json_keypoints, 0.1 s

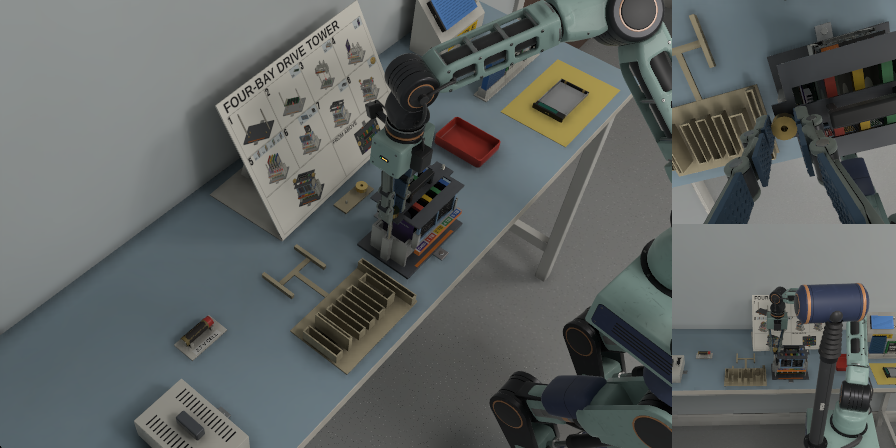R 446 319 153, 0 1 -100, 11 -99 -1, 23. Base. Camera -147 1064 1212, 45 -46 -76, -68 -73 4
{"arm": {"points": [445.5, 318.3, 272.5, 443.2, 341.0, 152.7, 448.1, 298.0, 152.3]}, "base": [0.0, 0.0, 0.000]}

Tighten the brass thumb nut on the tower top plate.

{"arm": {"points": [445.1, 318.1, 271.5, 450.9, 334.7, 151.6, 438.3, 302.8, 151.5]}, "base": [-0.1, -0.2, 0.000]}
